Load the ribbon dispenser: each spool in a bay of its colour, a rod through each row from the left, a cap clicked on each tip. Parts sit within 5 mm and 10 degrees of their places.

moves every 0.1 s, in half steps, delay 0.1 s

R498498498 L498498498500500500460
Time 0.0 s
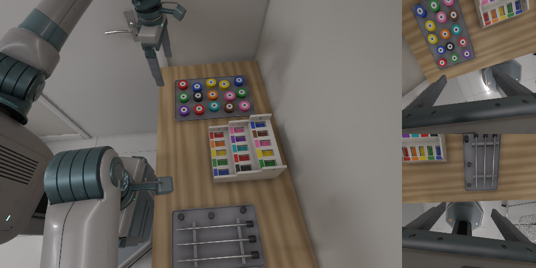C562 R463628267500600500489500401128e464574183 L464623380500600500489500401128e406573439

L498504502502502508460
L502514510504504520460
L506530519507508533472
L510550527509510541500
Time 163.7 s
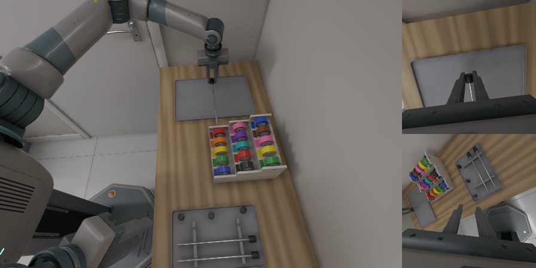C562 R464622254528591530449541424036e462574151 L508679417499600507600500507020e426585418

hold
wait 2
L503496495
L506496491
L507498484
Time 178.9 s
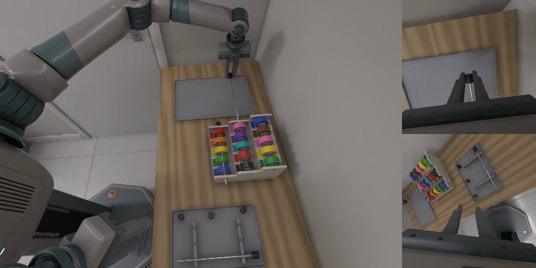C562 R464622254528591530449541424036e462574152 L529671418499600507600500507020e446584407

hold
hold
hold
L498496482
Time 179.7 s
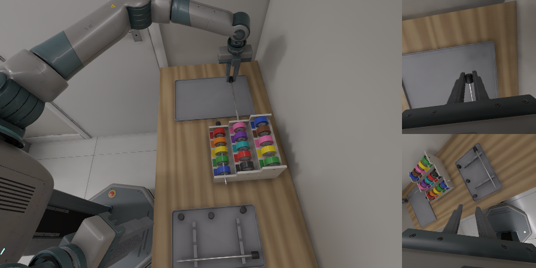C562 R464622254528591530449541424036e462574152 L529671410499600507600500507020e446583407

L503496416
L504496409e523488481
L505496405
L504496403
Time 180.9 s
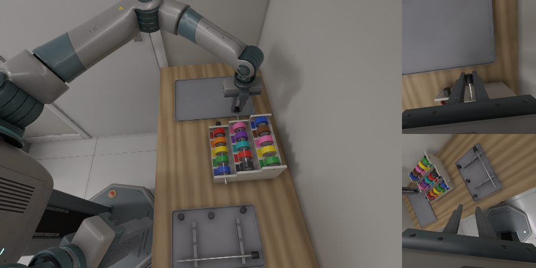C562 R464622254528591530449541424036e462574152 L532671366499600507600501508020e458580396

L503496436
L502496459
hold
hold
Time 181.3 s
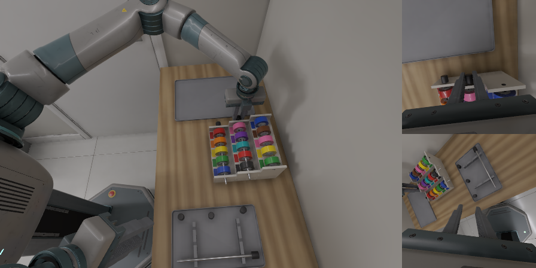C562 R464622254528591530449541424036e462574152 L532671358499600507600501508020e461579393

hold
hold
L498498498500500498514
hold
L498498498
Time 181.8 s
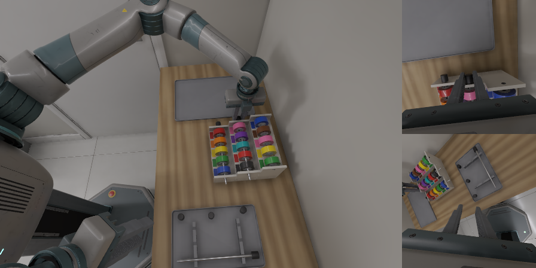C562 R464622254528591530449541424036e462574152 L533671358499600507600500508034e461579393

hold
L497476496500502500500
L498440492500508500500
L500410480500518500500
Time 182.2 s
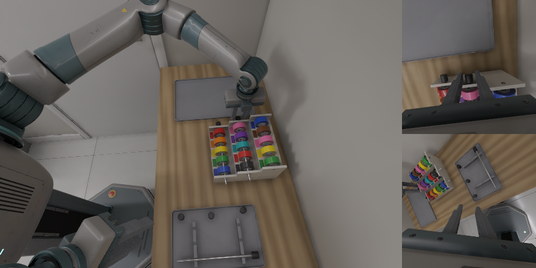C562 R464622254528591530449541424036e462574152 L533670357499600506600500507034e460578393

L498404460500532500500
L501416434500544500500e519462472
L502434410502550500500e530462457
L506452389502552500500
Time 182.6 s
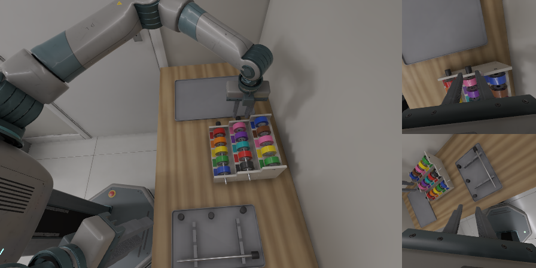C562 R464622254528591530449541424036e462574152 L533656351501600506599500490034e461572390

L504468371500550500500
L505482358500550500500
L504494352500548500500e560496414
L506502350500546500500e560496406
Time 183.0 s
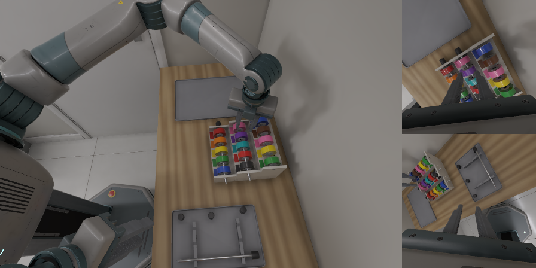C562 R464622254528591530449541424036e462574152 L534651331503600506593500463034e469570380

L505510348500542500500e559500400
L507516347498542500500e556506396
L506522350498540500500
L506528352498540500500
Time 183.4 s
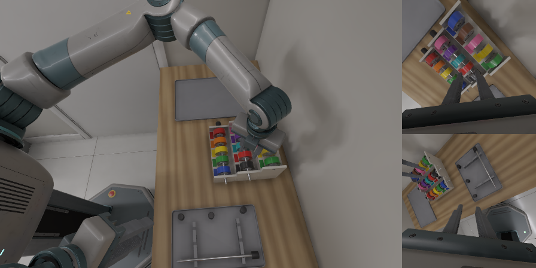C562 R464622254528591530449541424036e462574152 L535653307504600506581500442034e478569364

L506532352500540498500
L506536352500540498500
L506538354500540498500e538530378
L505540354500542498500
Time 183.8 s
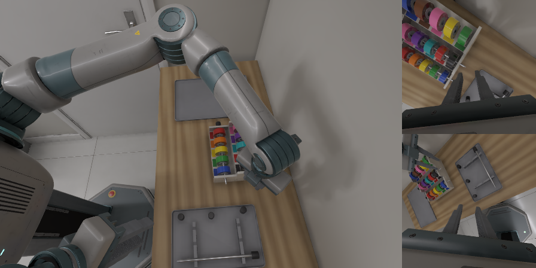C562 R464622253528591530449541424036e462574152 L536658284505600505566500425034e485574346

L505544356500544498500
L505548358498546498500
L506552362498548498500e516550370
L506552372498550498500
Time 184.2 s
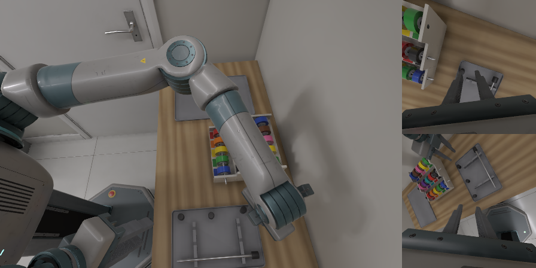C562 R464622253529591530449541424036e462574152 L537666261506600503546500411034e488580326

L505552385500550498500
L503550405500550498500
L501548426500546498500
L500538451500538498500
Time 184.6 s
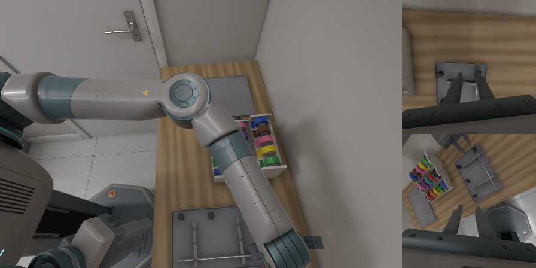C562 R464622253528591530449541424036e462574152 L538674243507600501520500402034e488588310

hold
hold
hold
hold
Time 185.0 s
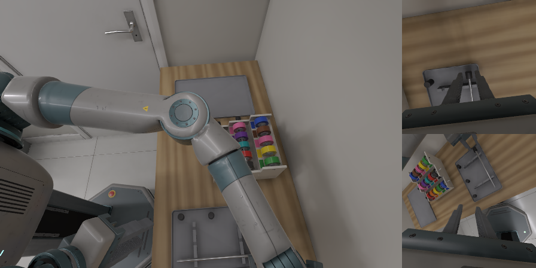C562 R464622253528591530449541424036e462574152 L539678238507600500507500400034e488590307

hold
hold
hold
L499500504
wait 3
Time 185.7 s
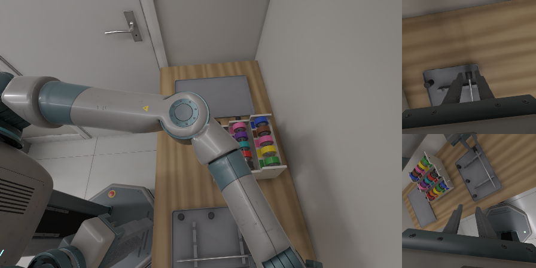C562 R464622253528591530449541424036e462574152 L539678238507600500507500400034e488590308

hold
L496510503500502502500
L496520501
L496530501
L498530500
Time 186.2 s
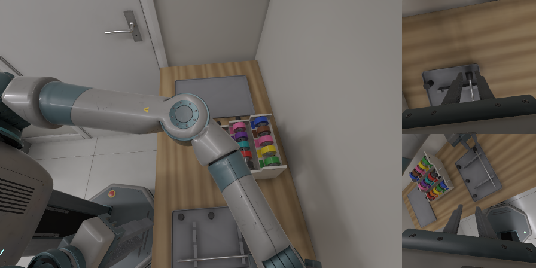C562 R464622253528591530449541424036e462574152 L538681238506600500506500400034e488592307

L498528502
L496526503
L496518503
hold
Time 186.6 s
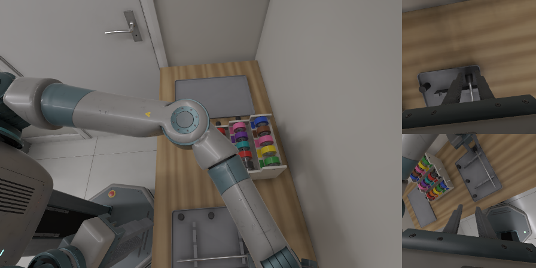C562 R464622253528591530449541424036e462574152 L538686238506600500506500400034e488596306

hold
hold
L498498500500500500466
hold
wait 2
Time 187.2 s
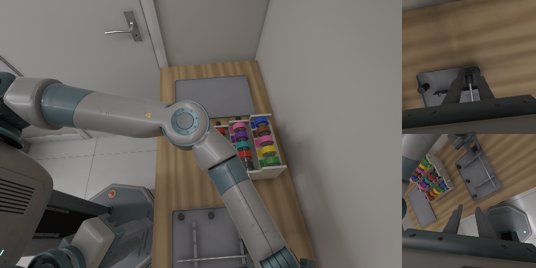C562 R464622253528591530449541424036e462574152 L538686238506600501506500400034e488596306

hold
hold
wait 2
L498470502e500482500
L500442508e502466510
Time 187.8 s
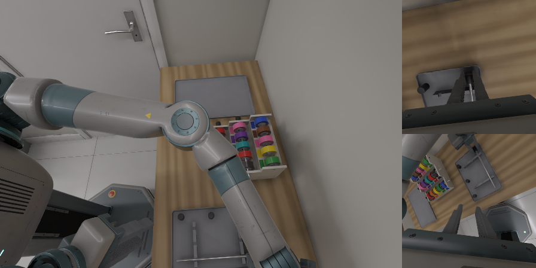C562 R464622253528591530449541424036e462574152 L538686238506600501506500400020e488596306

L503412524498494498500e505444532
L501402547496486501500e505440554
L504406577494472499500e506440580
L505420601494462499500e501446602
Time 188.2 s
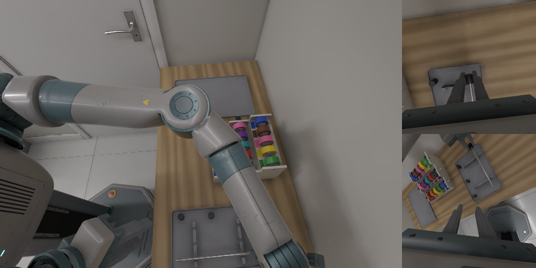C562 R464622253528591530449541424036e462574152 L539672244507600499513498401020e489585314

L505432622494456499500
L505440632494454499500
L504444638494456499500
L504448640493458497500e477470625
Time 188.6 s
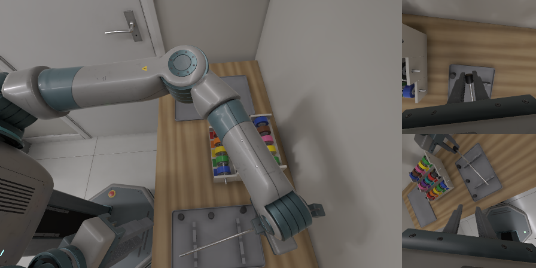C562 R464622253528591530449541424036e462574152 L541662263509600497536494407020e488578335

L505450642493460497500e470470623
L505454644495462497500e465474618
L505456644496464499500e462478610
L505460644496466499500e458482605
